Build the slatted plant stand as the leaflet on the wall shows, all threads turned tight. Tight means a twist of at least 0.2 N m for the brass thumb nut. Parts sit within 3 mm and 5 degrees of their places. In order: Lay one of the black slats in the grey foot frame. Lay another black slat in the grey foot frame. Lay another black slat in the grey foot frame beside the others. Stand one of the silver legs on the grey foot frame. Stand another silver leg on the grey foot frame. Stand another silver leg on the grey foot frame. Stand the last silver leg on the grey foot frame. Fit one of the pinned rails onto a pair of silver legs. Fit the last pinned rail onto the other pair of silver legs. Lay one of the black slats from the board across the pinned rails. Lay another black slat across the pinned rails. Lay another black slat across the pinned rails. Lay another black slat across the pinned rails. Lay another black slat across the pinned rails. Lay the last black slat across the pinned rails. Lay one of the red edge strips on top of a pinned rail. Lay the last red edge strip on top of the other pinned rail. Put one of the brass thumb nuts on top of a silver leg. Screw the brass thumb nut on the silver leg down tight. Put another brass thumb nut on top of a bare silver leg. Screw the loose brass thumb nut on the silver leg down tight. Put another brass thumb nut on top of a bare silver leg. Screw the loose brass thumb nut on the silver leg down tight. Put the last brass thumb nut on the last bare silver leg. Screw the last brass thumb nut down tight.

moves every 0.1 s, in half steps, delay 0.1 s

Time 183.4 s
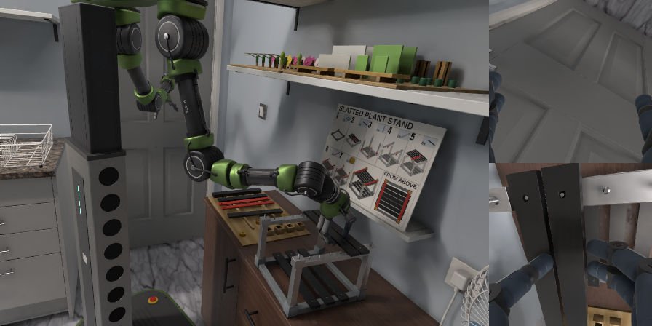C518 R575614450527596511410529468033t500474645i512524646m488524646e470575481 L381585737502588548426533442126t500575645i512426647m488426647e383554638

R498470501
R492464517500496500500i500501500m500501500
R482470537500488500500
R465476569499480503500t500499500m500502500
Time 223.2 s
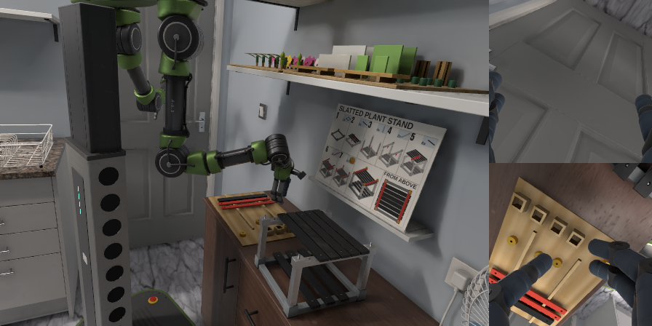C518 R540615518506599514456515412036t500473646i512526647m488526646e444578493 L381585737502588548426533442126t500575645i512426647m488426647e383554638

R482552620496464502500
R482552620496466502500
R482552620496466502500
R480552621495464502500
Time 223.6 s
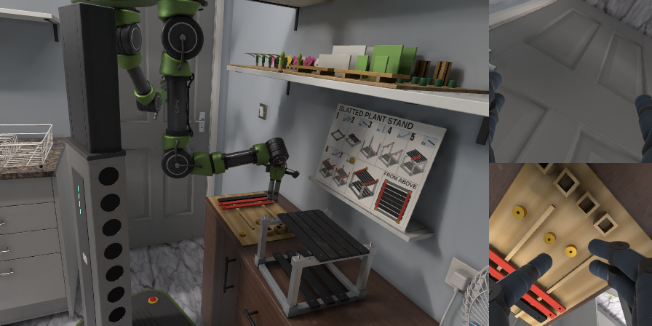C518 R537624539502599511475512404036t500473646i512526647m488526646e448578493 L381585737502588548426533442126t500575645i512426647m488426647e383554638

R480550619494464501500
R476548621496464500500
R473546620496464500500
R470544622496464500500
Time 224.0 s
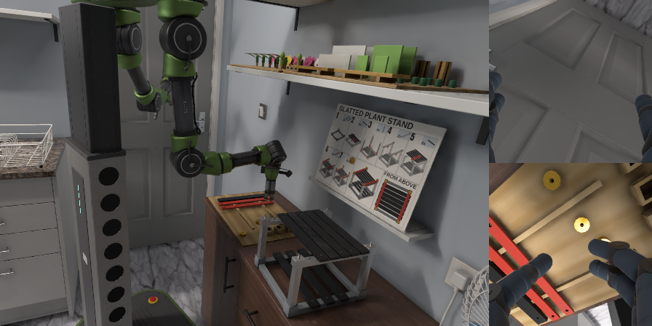C518 R533633560500600507496507400036t500473646i512526647m488526646e456578497 L381585737502588548426533442126t500575645i512426647m488426647e383554638

R467542621496464500500
R465540621496464500500
R463538620496464500500
R463536620495464498500
